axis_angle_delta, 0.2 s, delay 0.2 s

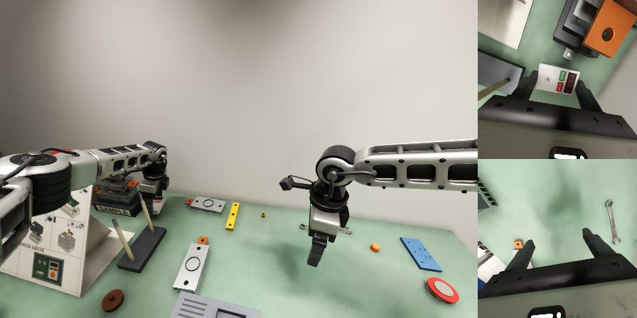R 440 -101 141, 0 0 -100, 99 -16 0, 94. L 566 415 54, -4 21 -98, 98 19 0, 73. Base. Camera 129 18 525, 85 17 -50, 19 -98 0

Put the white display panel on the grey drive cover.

right position: 0.0 0.0 0.0
left position: -1.7 -5.9 6.7; rotation: 0.02 -0.12 -0.99 1.9; gripper: 6.4
base: 0.0 0.0 0.0
